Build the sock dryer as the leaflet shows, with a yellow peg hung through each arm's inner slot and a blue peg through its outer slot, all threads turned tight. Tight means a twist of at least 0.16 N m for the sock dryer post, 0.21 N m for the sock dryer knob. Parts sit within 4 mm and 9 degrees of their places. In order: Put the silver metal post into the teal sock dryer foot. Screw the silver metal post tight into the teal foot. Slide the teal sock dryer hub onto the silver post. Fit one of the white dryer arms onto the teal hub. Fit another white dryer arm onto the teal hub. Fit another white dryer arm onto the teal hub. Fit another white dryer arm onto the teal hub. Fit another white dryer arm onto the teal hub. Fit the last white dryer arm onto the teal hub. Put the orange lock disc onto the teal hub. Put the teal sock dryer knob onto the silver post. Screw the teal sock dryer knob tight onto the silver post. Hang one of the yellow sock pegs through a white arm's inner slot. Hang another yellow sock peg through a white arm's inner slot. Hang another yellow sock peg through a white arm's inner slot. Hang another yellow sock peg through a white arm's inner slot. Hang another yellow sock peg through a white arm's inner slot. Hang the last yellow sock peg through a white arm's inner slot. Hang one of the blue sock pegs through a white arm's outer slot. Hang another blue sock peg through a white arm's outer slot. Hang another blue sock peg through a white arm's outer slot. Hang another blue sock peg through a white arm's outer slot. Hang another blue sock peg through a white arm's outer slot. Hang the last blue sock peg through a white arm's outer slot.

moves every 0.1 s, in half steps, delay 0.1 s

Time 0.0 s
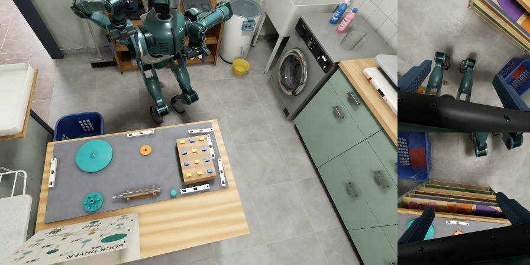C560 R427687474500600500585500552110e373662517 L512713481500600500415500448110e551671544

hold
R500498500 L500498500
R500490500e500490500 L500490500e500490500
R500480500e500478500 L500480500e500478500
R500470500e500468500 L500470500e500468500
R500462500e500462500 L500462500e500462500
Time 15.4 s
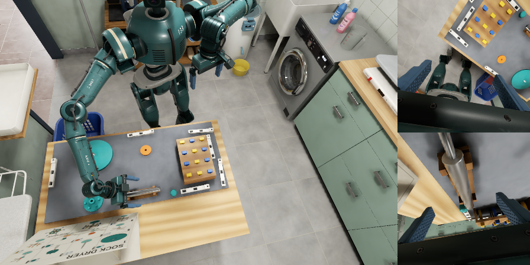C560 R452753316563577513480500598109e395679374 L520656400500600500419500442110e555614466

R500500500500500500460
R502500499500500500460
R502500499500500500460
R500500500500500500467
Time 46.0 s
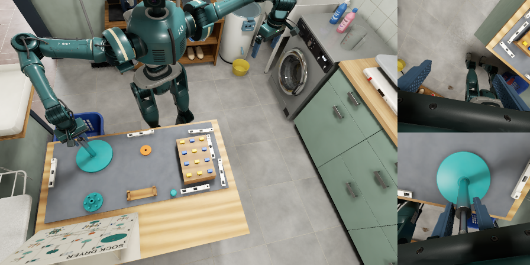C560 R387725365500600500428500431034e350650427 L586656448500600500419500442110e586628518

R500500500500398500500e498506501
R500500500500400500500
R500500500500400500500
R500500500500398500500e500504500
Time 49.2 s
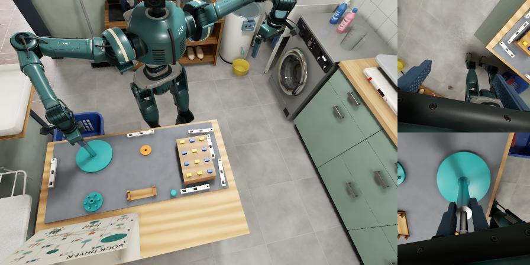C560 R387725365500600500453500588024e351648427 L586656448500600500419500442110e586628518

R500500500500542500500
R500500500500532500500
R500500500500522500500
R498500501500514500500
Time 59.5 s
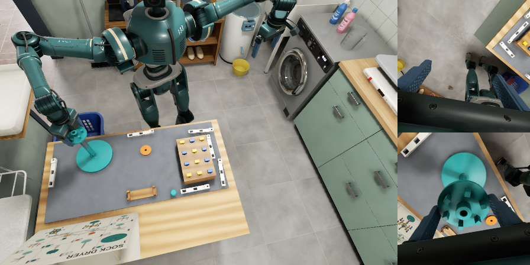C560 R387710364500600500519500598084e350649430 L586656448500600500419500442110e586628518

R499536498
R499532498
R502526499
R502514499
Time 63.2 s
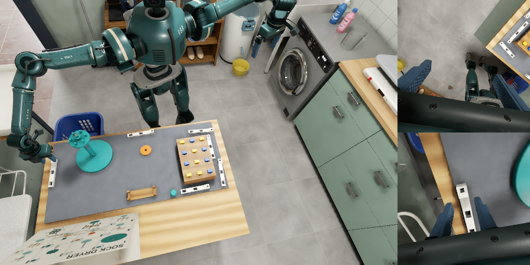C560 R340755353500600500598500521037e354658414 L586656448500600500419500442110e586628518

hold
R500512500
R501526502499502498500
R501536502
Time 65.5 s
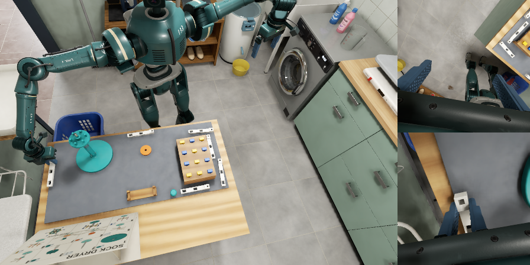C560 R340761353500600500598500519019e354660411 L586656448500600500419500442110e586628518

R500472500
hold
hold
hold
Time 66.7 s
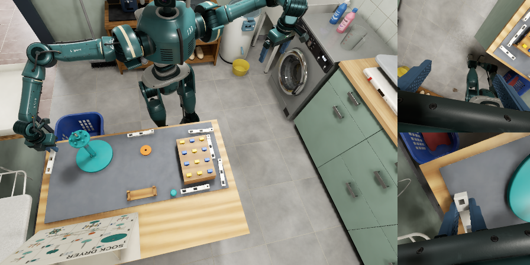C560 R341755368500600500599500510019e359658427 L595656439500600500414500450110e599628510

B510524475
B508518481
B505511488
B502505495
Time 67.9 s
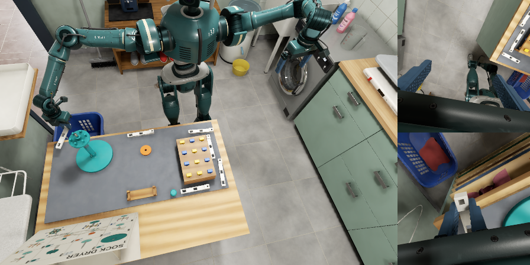C560 R348755401500600500600500491019e377658455 L611656422500600500406500467110e629628491

B505520480
B503512487
B501505495
hold
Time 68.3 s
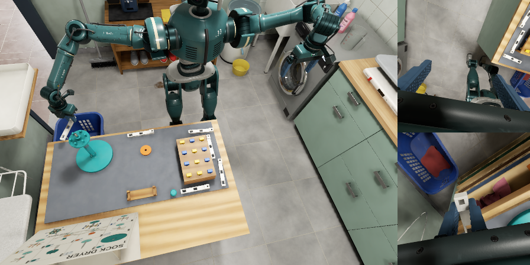C560 R351755411500600500599500485019e384658464 L615656418500600500404500472110e638628484

hold
B499495504
B499490509
B499491508
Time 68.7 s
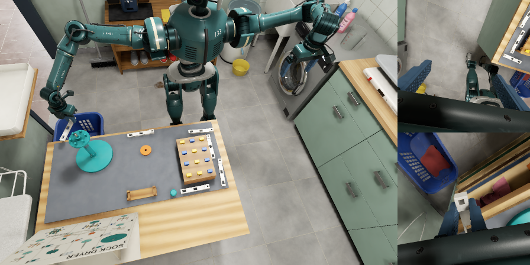C560 R351754409500600500599500487019e384658463 L614656419500600500404500471110e637628485

hold
hold
hold
hold
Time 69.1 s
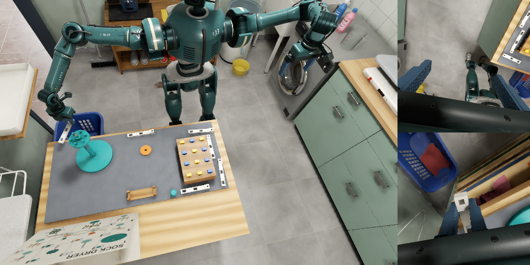C560 R350755407500600500599500488019e382658461 L613656419500600500405500470110e635628486

hold
hold
hold
hold
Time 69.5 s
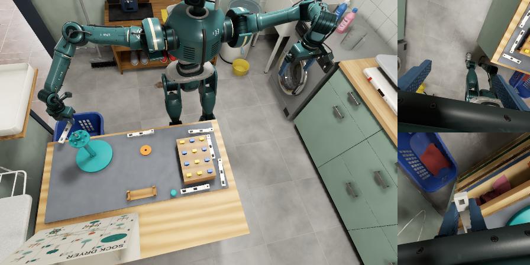C560 R350755407500600500599500488019e382658461 L613656419500600500405500470110e635628486

hold
hold
hold
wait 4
B500498502
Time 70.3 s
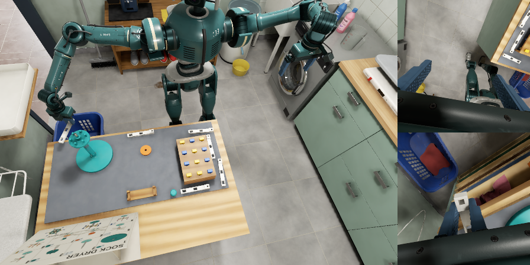C560 R350755407500600500599500488019e382658461 L613656419500600500405500470110e635628486

B499495505
B499494505
B499496504
R500492500 B500502499
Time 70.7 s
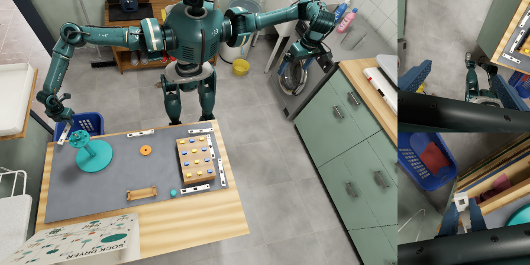C560 R349755405500600500599500489019e381658459 L612656420500600500405500469110e634628487

R502472499
R503448501
R499430503
R502418499500498500500
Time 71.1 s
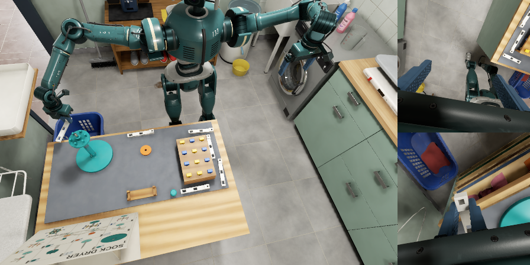C560 R350747405500600499599500488019e381656463 L613656420500600500405500469110e634628487

R513406488500492500500e503480529
R527398476499484498500e502484516
R542396459498474496500e502490504
R555398445498464496500e499498487
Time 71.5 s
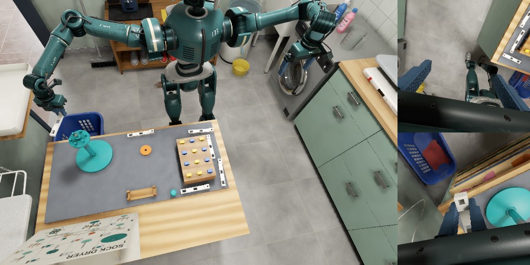C560 R354725402500600499600500497019e382651469 L612656420500600500405500469110e634628487

R566404434498458496500
R571416430498454496500
R572432428499454498500
R572450428499454498500
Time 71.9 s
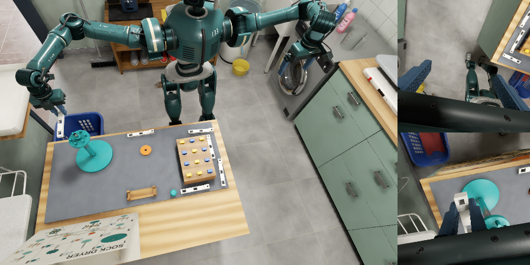C560 R368705387503600498596498529019e382651464 L612656420500600500405500469110e634628487

R572470428497454499500
R572488428498454501500
R570504428500454504500
R568518429500456504500
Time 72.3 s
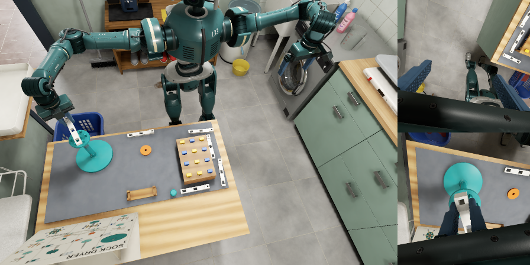C560 R384699371503600499579498561019e383657448 L612656420500600500405500469110e634628487

R562530436500460504500
R552538447500466504500
R537538463501476502500
R521532478500486500500
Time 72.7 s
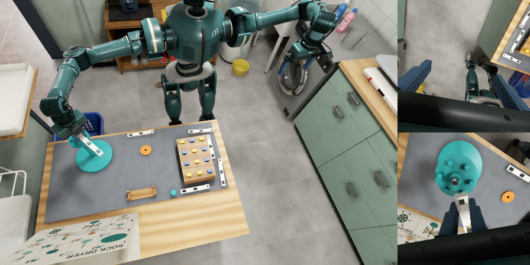C560 R397706358500600500559500581019e388666433 L612656420500600500405500469110e634628487

R509518490
hold
hold
hold
R497500503
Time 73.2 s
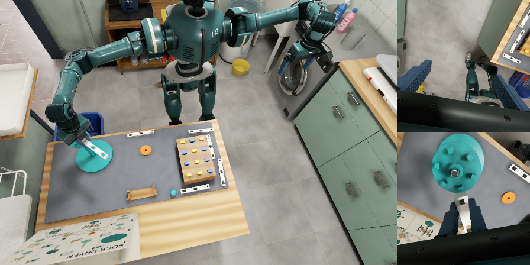C560 R399710356500600500556500583019e389668430 L612656420500600500405500469110e634628487

R493502505
R491504506
R491504506
R492504507
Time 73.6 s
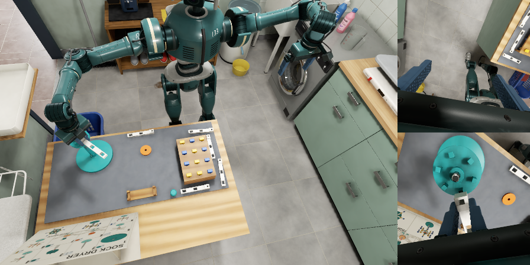C560 R397710357500600500556500583019e389668431 L612656420500600500405500469110e634628487

R493506505
R496508502
R500510500
R500512500
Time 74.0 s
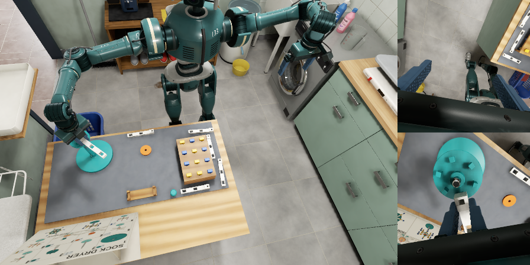C560 R396712358500600500556500583019e388667433 L612656420500600500405500469110e634628487

R500512500
R500510500
R500510500
R500510500
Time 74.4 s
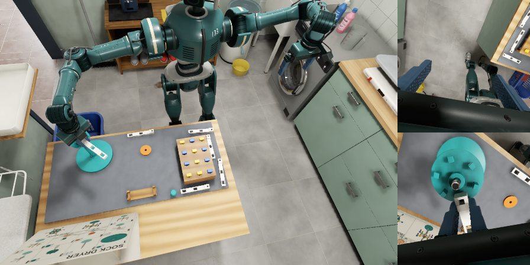C560 R396714358500600500556500583019e388667433 L612656420500600500405500469110e634628487

R500510500500500500512
hold
hold
hold
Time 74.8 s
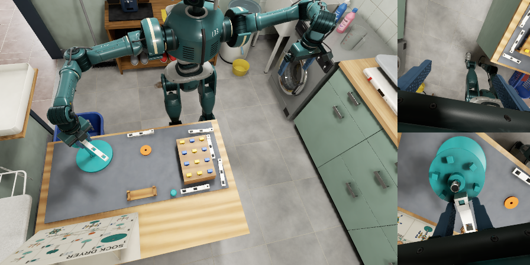C560 R396716358500600500556500583031e388667433 L612656420500600500405500469110e634628487

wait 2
R503478501500496500500
R511456500500490500507
R532454500498470501500
R554466500498446501500
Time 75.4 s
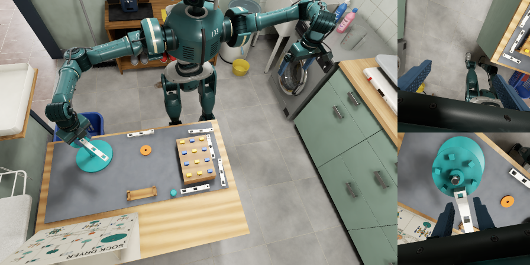C560 R398710358500600500550500587038e388667432 L612656420500600500405500469110e634628487

R575480500497422503500
R592492497496406506500
R600500496494400507500e512506476
R602508497496396506500
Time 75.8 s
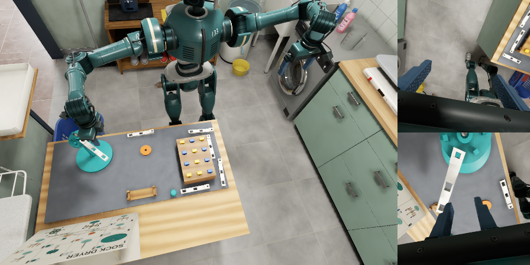C560 R416706358498600496489503599038e390669429 L612656420500600500405500469110e634628487

R603514499497394508500
R602518497497396510500
R602522497499396509500
R605524498500394511500
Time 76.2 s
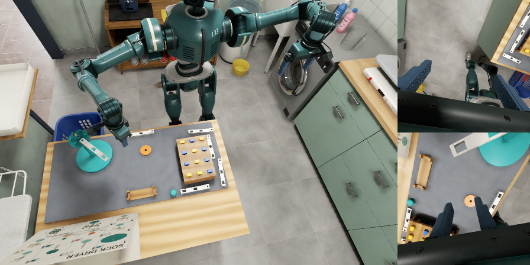C560 R439709358496600492420502561038e395672421 L612656420500600500405500469110e634628487

R605526498500394511500
R602528497500396511500
R603530499503396512500
R605530498505394511500
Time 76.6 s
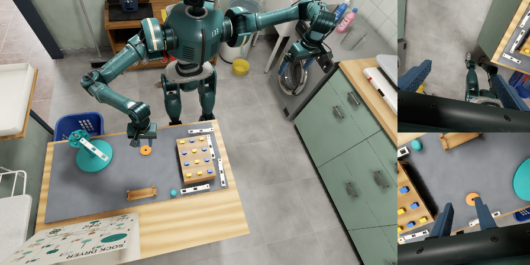C560 R463715358495599489402494483038e406678410 L612656420500600500405500469110e634628487

R605530498505396511500
R603532499505396511500
R604534501506394510500
R606534500506394509500
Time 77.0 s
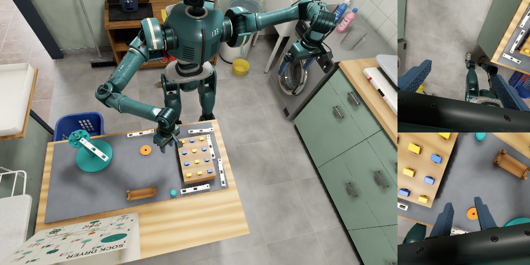C560 R486722358495599489445488417038e422682400 L612656420500600500405500469110e634628487

R606534500507396508500
R605536498507394508500
R604538501509394505500
R604538501508394503500
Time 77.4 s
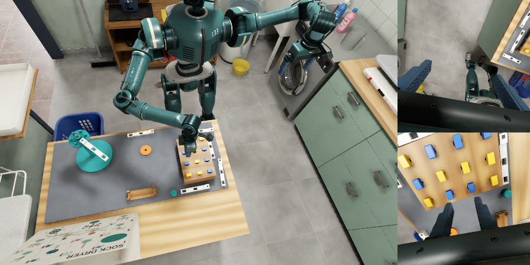C560 R510730358496600492524493403038e440684393 L612656420500600500405500469110e634628487

R604540501508394503500
R606542500507394501500
R604546501508398499500
R598550501508402499500
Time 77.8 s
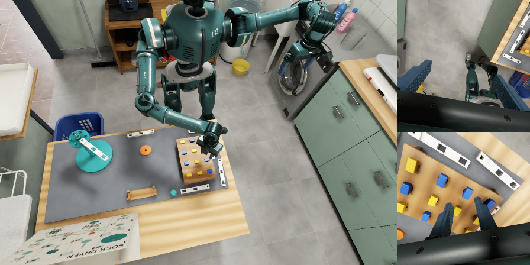C560 R533740359499600496587500451038e462684391 L612656420500600500405500469110e634628487

R582552501506416498500
R565554500503436497500
R539548499499460498500
R515540500500482500500
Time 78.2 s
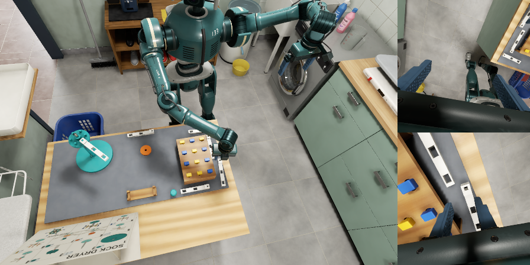C560 R550751359500600500600500506038e484685396 L612656420500600500405500469110e634628487

R504522498
hold
hold
hold
R499514498
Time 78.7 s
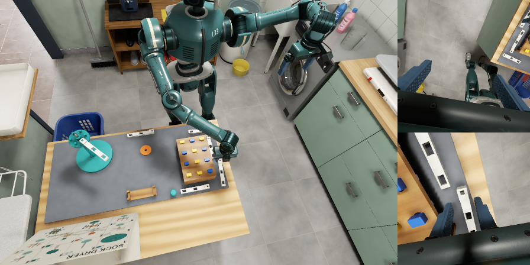C560 R551755359500600500599500510038e488687398 L612656420500600500405500469110e634628487

R499530498
R499540498499500498500
R501540497
R499534498
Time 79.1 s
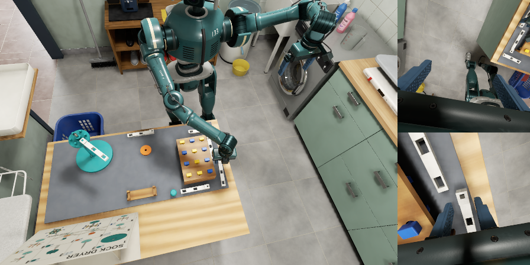C560 R551761358501600500599500510038e489689399 L612656420500600500405500469110e634628487

R500526500
R499516498
R500508500
hold
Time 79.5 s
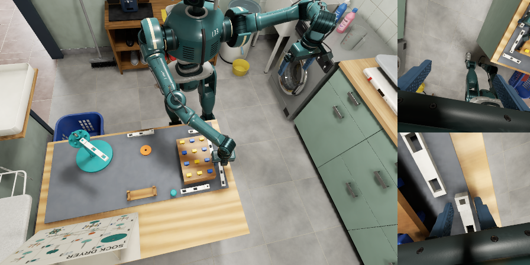C560 R551766358501600500599500510038e492692401 L612656420500600500405500469110e634628487

hold
R502500499500500500462
hold
hold
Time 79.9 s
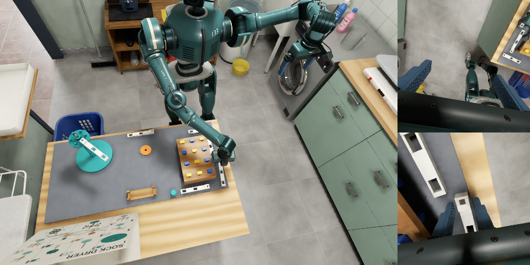C560 R551767358500600500599500510028e492692402 L612656420500600500405500469110e634628487

R500500500
hold
hold
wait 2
R500480500
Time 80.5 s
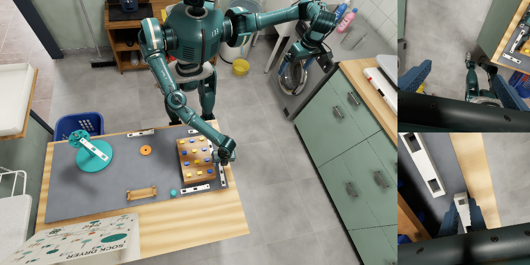C560 R551767358501600500599500510019e492692402 L612656420500600500405500469110e634628487

R500456500
R498424501
R498404501
R500418500
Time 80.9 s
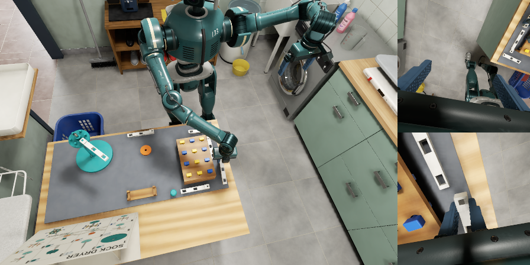C560 R551754358501600499599499510019e488688398 L612656420500600500405500469110e634628487

R501446502
R500474500
hold
hold
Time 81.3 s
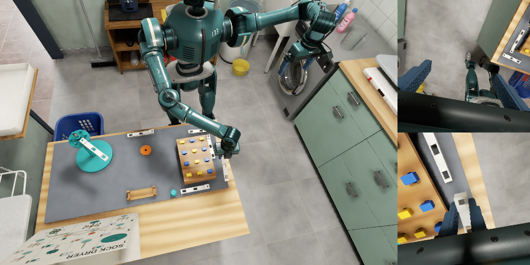C560 R551744358500600500599500510019e485682395 L612656420500600500405500469110e634628487

hold
B500498500
B500494499
R498500501500498500500 B499487498
B498480497
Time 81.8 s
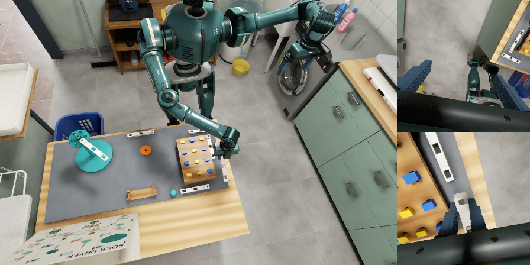C560 R549744358500600500599500510019e484682395 L611656419500600500405500469110e633628487

B497475497
B497471496
B497469496
B497467496
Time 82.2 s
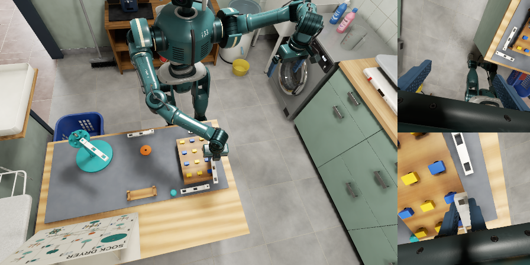C560 R536744355500600500600500510019e472682393 L598656416500600500404500470110e622628483

B497467495
B497468495
B497471496
B498476497
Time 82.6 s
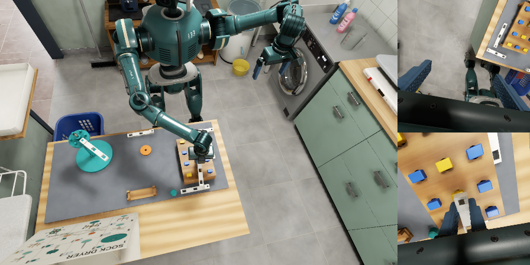C560 R519744351501600500600500508019e457682390 L583656412500600500404500472110e608628479

B498481498
B499487498
B499493499
hold
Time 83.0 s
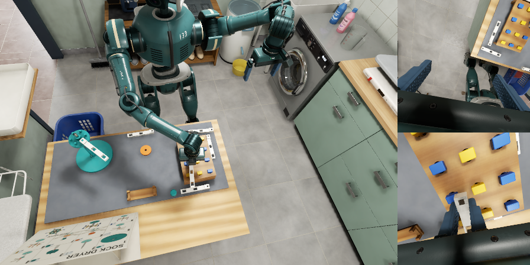C560 R511744350501600500600499508019e447682389 L574656409500600500404500472110e599628476

hold
hold
hold
hold
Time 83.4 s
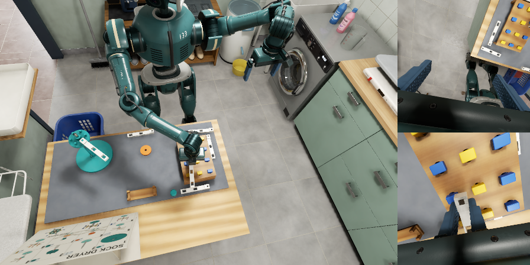C560 R511744350500600500600500508019e447682389 L575656409500600500404500472110e599628476

hold
hold
R496480500
R487460501
R461450501500502500500
